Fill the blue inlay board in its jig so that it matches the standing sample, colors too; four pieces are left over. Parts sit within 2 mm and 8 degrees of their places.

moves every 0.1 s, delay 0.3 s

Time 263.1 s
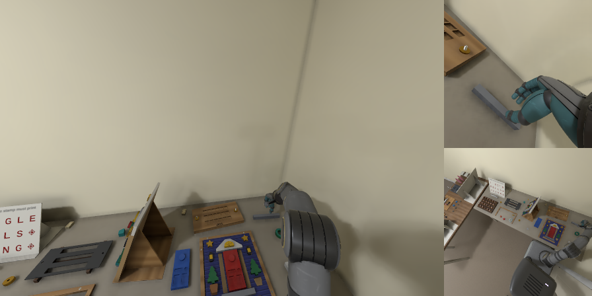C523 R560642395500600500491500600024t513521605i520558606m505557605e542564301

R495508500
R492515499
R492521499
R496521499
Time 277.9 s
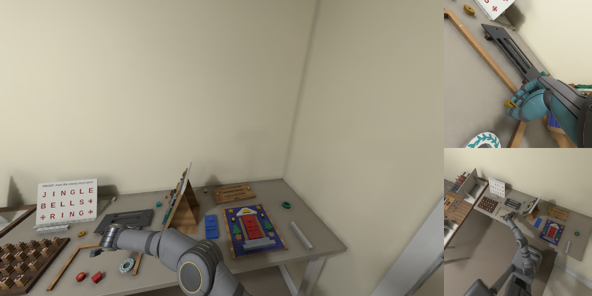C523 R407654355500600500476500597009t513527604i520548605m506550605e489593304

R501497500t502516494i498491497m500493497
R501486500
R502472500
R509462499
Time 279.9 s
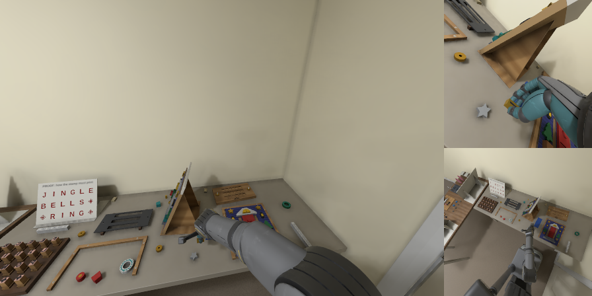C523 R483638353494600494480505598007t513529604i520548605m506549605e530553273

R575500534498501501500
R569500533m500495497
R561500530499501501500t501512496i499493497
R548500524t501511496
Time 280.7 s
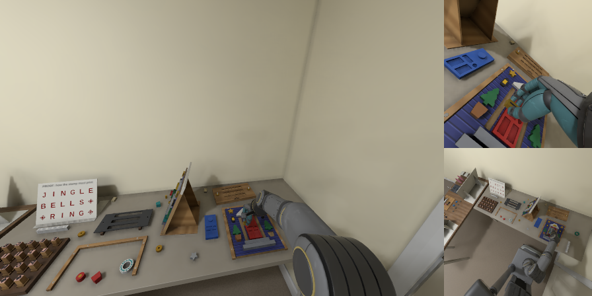C523 R531638373491599490482508598007t513528604i520548605m505549605e539555282

R503521502t502516494
R501519500m499493497
R500513500
R500507500e505501503
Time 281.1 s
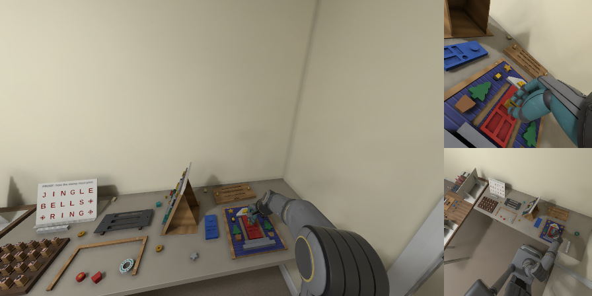C523 R534643375491599490482508598007t513529604i519548605m506549605e542557286

Re504501501
hold
Rt502515495
hold
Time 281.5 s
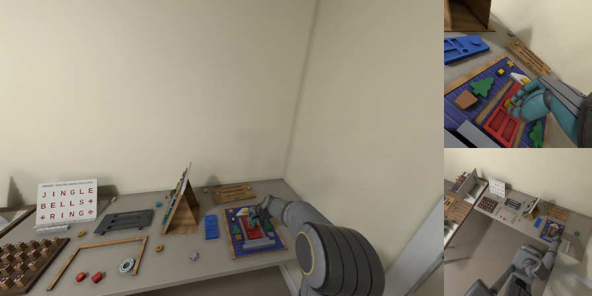C523 R534646375491599490483508598007t513529604i519548605m505549605e543558287

hold
Rt501514495m500494498
hold
R499500500t501513495i499492497m500495498
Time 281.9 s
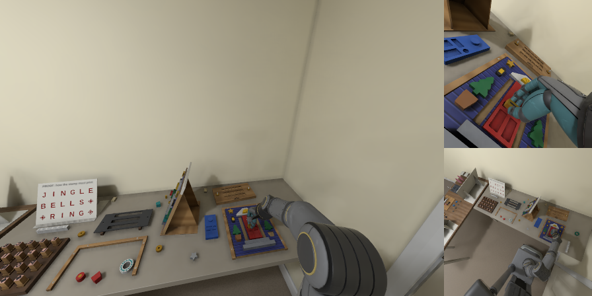C523 R534646375491599490482508598007t513529604i519548605m505549605e544558287

hold
Rt501512496i499493497
hold
hold
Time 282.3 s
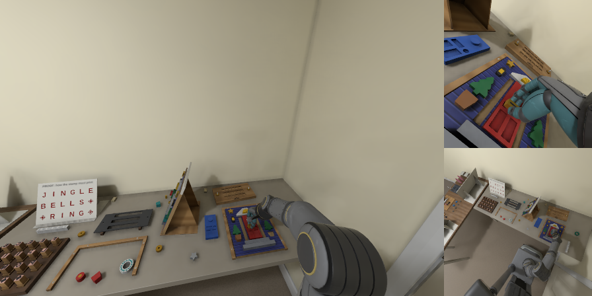C523 R534646375491599490482508598007t512529604i519548605m506549605e543558287

R501502501500505500500
R501504502500508500500t502514495i499492497
R501506502499508500500
R500506502
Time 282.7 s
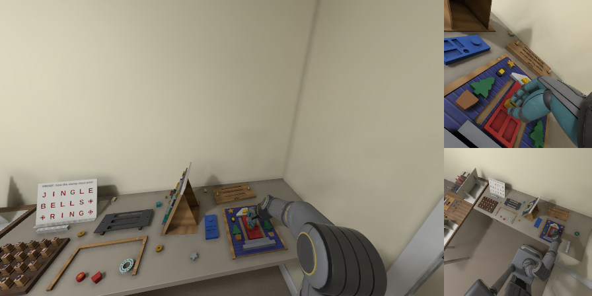C523 R534646375491599490484508598007t512529604i519548605m506549605e543558287

R501504501500501497500
R501502501501500495500
R501501500502499492500
R499501500502499491500t502515495m499494497
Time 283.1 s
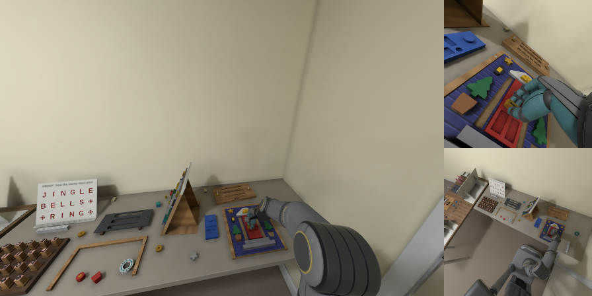C523 R534648375490599490491509599007t513529604i520548605m506549605e543558288

R498500501501499492500
R498500502501500495500
R499500502504500499500
R500501500507500501500
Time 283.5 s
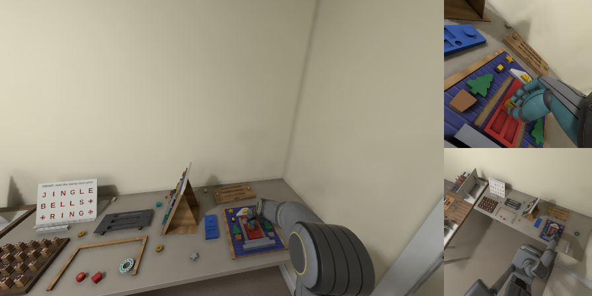C523 R534649375500600492490508599007t513529604i520548605m505549605e540557288

R500501497509500501500
R500502497508500501500
hold
hold
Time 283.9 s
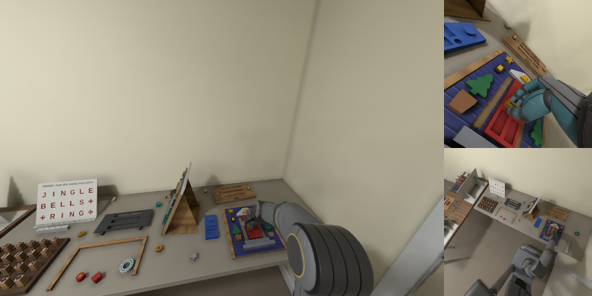C523 R534649376501600499490501600007t513529604i520548605m505549605e539557286

hold
hold
Rt501507498i499496499m500497499
Rt500499500i500499500m500499500
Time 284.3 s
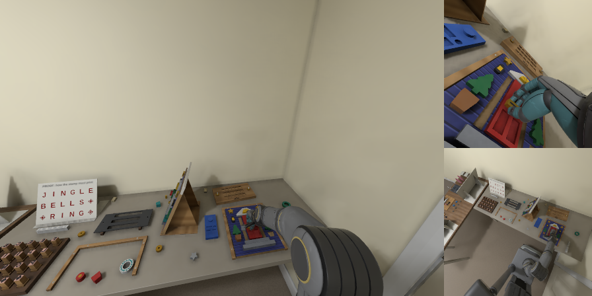C523 R534649375500600503490497600007t513529604i520548605m505549605e540556285

Ri500501500m500501500
Rt500498500i500501500m500502500
Rt500498500i500502500m500502500
Rt500498500i500503500m500503500
Rt500497500i500504500
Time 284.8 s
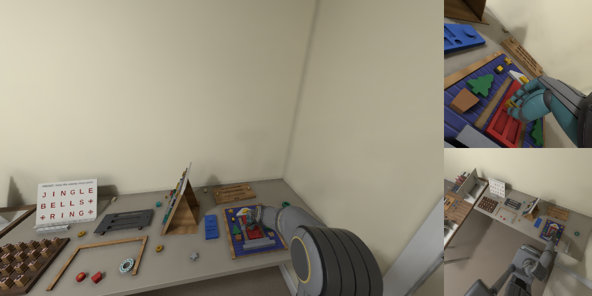C523 R534649375500600503490497600010t513527604i520549605m505550605e540556285

Rt500499500i500505500
Rm500501500
hold
Ri500502500
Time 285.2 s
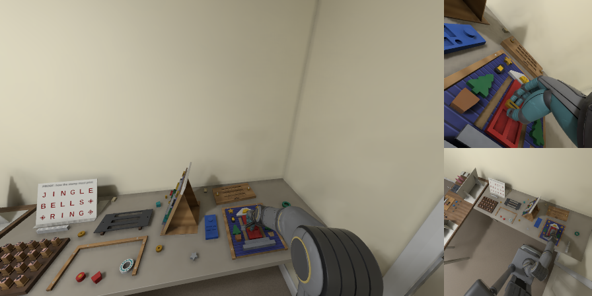C523 R534649375500600503490497600014t512525604i520551605m505553605e540556285

hold
R501492500
R501480500
R504470503500501500500t500494500i500506500m500506500
R510468507500502500500t500488500i500511500m500512500
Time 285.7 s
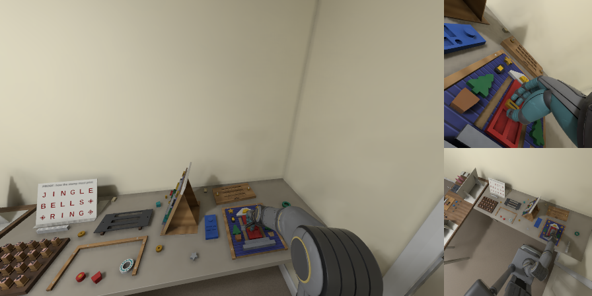C523 R534649375500600503490497599017t512524604i520555605m505553605e540556285

R522475514500505500500t500483500i500516500m500517500
R536485523500508500500t500486500i500513500m500514500
R550495532499511500500m500509500
R560499538499513500500
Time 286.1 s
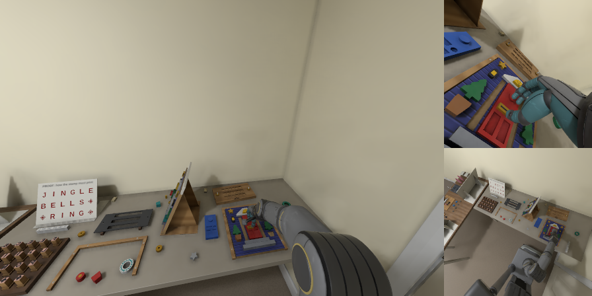C523 R536640377500600503492497600032t512517604i520562605m505561605e539555281

R566501542499514500500
R569500544499514500500
R570501544500515500500
R570500544500515500500
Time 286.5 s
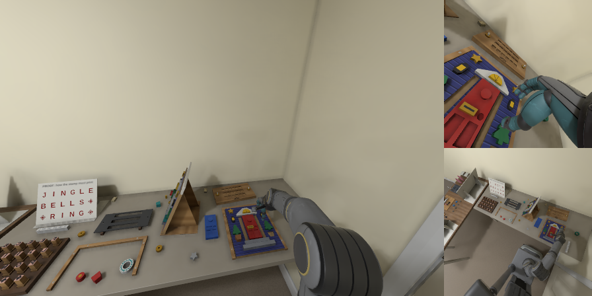C523 R553637387500600502505498600054t512506604i520572605m505573605e544560291

R567502542500514500500
R561505539500513500500
R550511532500511500500
R536518523500508499500
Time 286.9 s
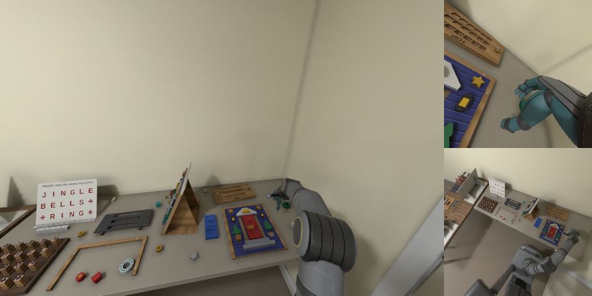C523 R577637402500600500522500598054t512506604i520573605m505573605e552571306

R523518515501505499500
R511512508
R504505503501501500500
hold
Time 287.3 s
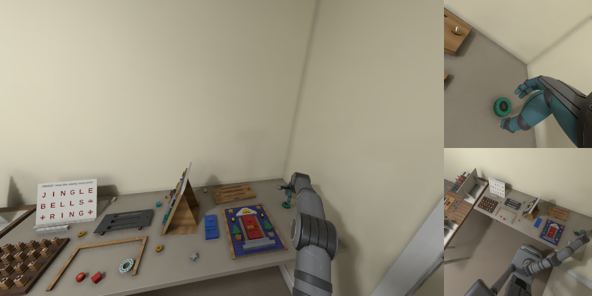C523 R592641412499600499533501594054t512506604i520573605m505573605e557583315

R500500500
hold
R498503501
R494511502
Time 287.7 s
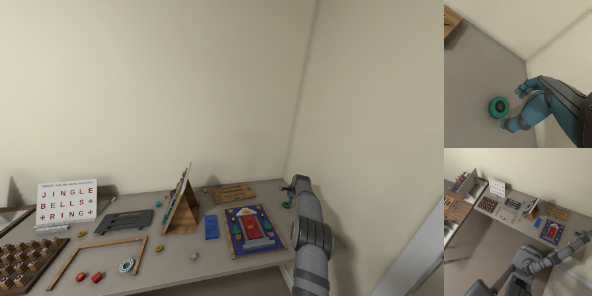C523 R595644414500600500535500594054t512506604i520573605m505573605e558588317

R492518503
R494521502
R498519501
R499516500
R500511500t500506500i500494500m500495500
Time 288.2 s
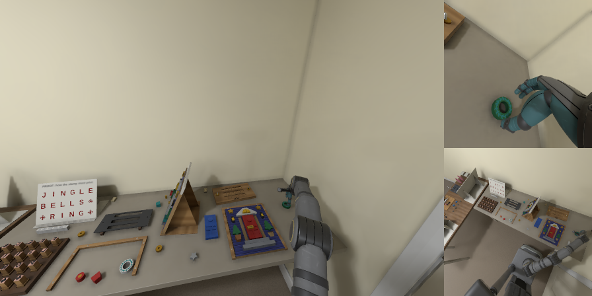C523 R593647415500600500535500594054t512506604i520573605m505573605e557588318

R500506500
Rt500506500m500495500
R500501500t500505500i500495500m500495500
Rt500504500m500495500
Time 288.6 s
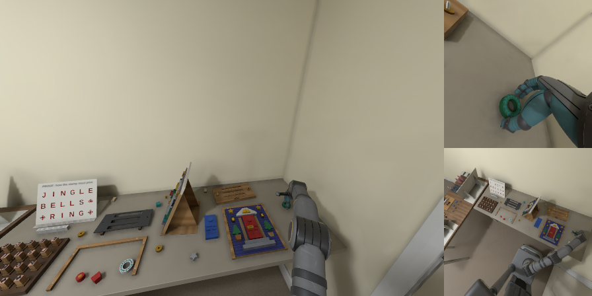C523 R593653415500600500535500594050t512508604i520570605m505571605e557590318

Ri500498500m500499500
Rt501511499i499496500m500497499
Rt502519497i499492499m500494498
Ri499491499m500493498
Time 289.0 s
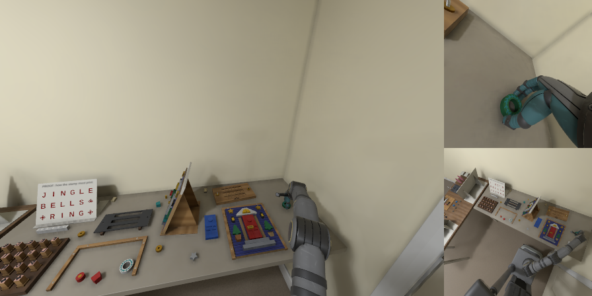C523 R593654415500600500535500594041t512512604i520566605m505566605e558590319

Rt502519496i499488498m500490498
R500492500
R500479500
R496467498500498499500t501519496
R488461494501494499500
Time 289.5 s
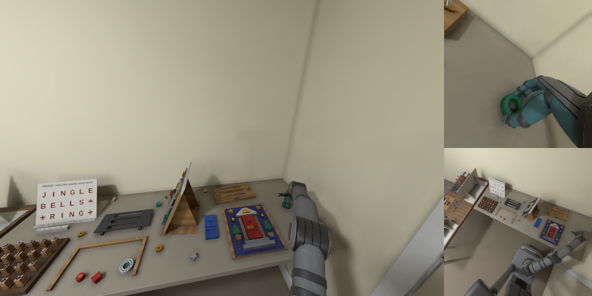C523 R593654415500600500535500594039t513514604i520566605m505565605e558590318

R474464487501487499500
R459473478501479499500t501517497i499490499m500492498
R444484470502471498500
R431492464502465498500t501516497i499491499m500493498
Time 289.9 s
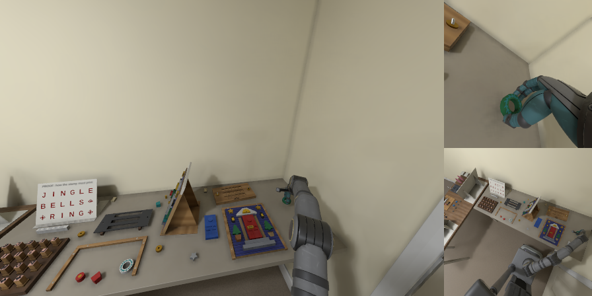C523 R589642413501600501529499596039t513514604i520566605m505565605e556583315

R424497461503461498500
R420499459503459498500t501515498
R424500460503460499500m500494499
R430500463503463500500i499492499e508488474
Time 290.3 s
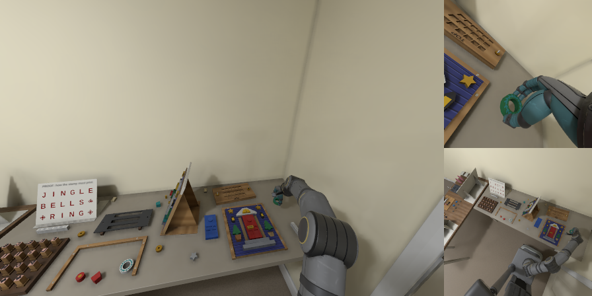C523 R568637402503600504491496600039t513514604i520566605m505565605e555568301

R442500470502469500500e508493482
R456500477502477501500e507497488
R469501484501484501500t501514498
R481503490500490501500
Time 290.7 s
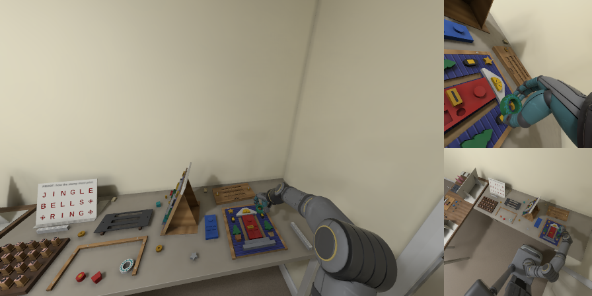C523 R543638389502600510449493586039t512513605i520566605m505565605e557563291

R490508495500494501500
R496515498
R499518500
R499516500
